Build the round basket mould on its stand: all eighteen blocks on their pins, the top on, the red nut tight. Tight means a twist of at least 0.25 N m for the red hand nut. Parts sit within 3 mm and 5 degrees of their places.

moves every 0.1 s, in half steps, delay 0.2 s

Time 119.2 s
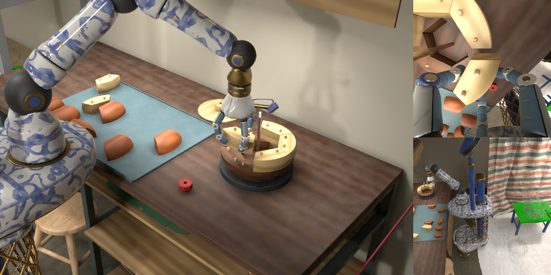C533 R523690541501600500434500425055t500458647i527517645m472516645e447595557

hold
R498514499504500498500
R500528500505500497500
R500544500t500521495i496486497m502487498
R500552500501500498500
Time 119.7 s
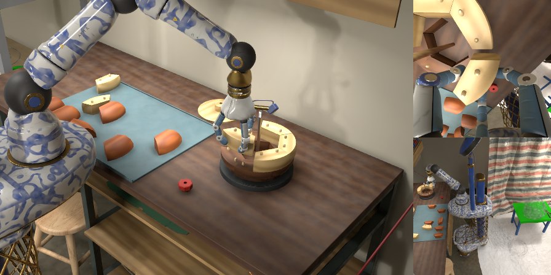C533 R523691541502600501434502425055t500458647i527517645m472516645e448595557

R502546501
R502532501
R500520500
R497516500
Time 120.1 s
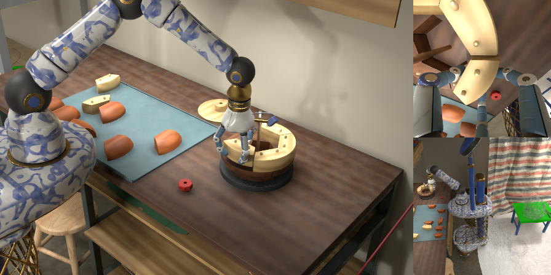C533 R523700542502600502434503425055t500458647i527517645m472516645e451599557

R497514500
R498510499
R497506497
R497502497
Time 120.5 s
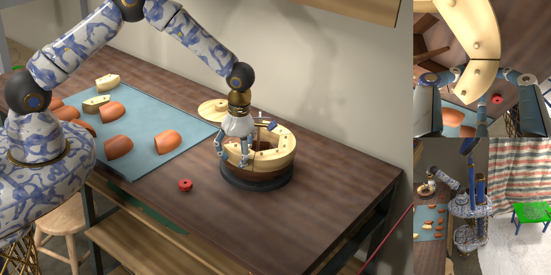C533 R524704542502600502434503425055t500458647i527517645m472516645e452601557

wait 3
Rt500511498i497494499m502495499
Rt500501500i499500500m501500500
Rt500499500i501500500m499500500
Rt500499500i502500500m498500500
Rt500498500i503500500m497500500
Rt500498500i503501500m497501500
Rt500494499i511505500m490505500
Rt500496500i510505501m491505501
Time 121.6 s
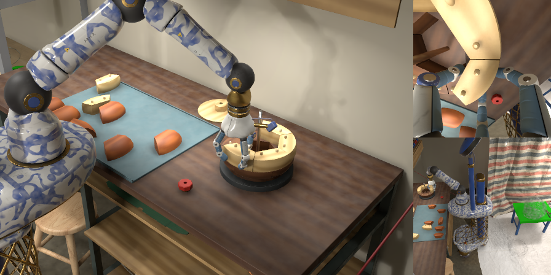C533 R524704542502600502434503425059t500455647i528518646m470517646e452601557

Rt500499500
Rt500503500
Rm499501500
Ri501500500
